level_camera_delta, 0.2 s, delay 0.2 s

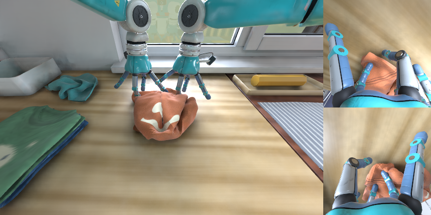R 73 238 348, -5 99 -9, -47 -10 -88, 34, tips 0 -24 123, 91 0 113, 0 23 123, -96 0 108. L -76 238 351, -3 99 -11, 18 11 98, 33, tips 0 23 124, 93 0 111, 0 -23 123, -93 0 112. Base. Head 0 42. Camera 258, 0 67 74, 100 0 0

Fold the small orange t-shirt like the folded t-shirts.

R500503500500500500501t500500500i505500495m500500500r500500500 L500503500500500500501t500501500i503500498m500500500r497500497 E500500
